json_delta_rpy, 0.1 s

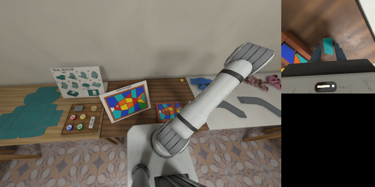R 307 -326 21, 0 -1 -100, -57 -82 0, 37. Base. Camera -5 144 820, 56 -4 -83, -8 -100 0

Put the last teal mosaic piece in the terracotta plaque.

{"arm": {"position": {"x": 0.7, "y": -0.1, "z": -1.4}, "grip": 0.21}}
